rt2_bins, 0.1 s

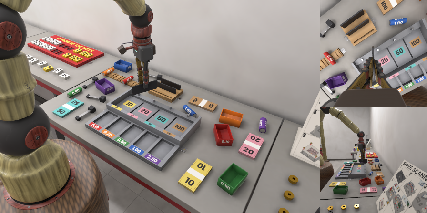R 485 246 114, 6 0 -100, -8 -100 0, 4. Base. Camera 93 -507 630, 43 68 -60, 86 -51 4

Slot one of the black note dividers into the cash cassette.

0 117 124 122 128 127 156 255 128 128 128
